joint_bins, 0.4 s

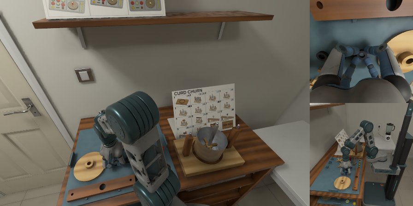R joints -36 3 10 131 0 39 -10, 438 256 28, 0 0 -100, 73 68 1, 27, tips 0 -21 157, 24 0 158, 0 25 158, -22 0 158. Torso joints 584. Base. Head -13 38. Camera 24 144 709, 77 -18 -62, -23 -97 0

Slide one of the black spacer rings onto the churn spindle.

132 128 104 127 128 153 124 19 128 127 128 128 128 128 128 128 128 128 128 128 128 128 128 128 128 128
